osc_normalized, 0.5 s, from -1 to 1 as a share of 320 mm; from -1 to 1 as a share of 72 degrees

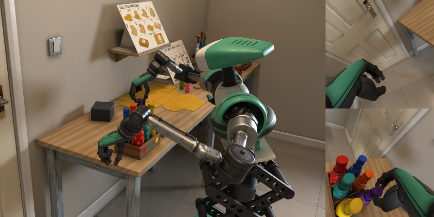R 478 -161 224, 0 1 -100, 98 18 0, 22, tips 15 28 124, 25 66 125, 6 64 125, -10 43 56, -22 41 51. L 552 378 192, 0 1 -100, -93 36 0, 13, tips 15 -33 124, 24 -61 125, 6 -61 125, -10 -40 66, -21 -40 59. Base. Camera 432 1471 822, -4 -93 -36, -100 2 5

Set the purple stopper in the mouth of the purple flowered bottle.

[0.000, -0.002, -0.027, 0.000, 0.000, 0.000, 0.85, 0.000, 0.000, 0.000, -0.004, -0.004, -0.002, 0.000, 0.000, 0.000, 0.000, 0.000, 0.000, 0.000, 0.000, 0.000, 0.000, 0.000, 0.000, 0.000, 0.000, 0.000, 0.74, 0.000, 0.000, 0.000, 0.000, 0.000, 0.000, 0.000, 0.000, 0.000, 0.000, 0.000, 0.000, 0.000, 0.000, 0.000, 0.000, 0.000, 0.000]
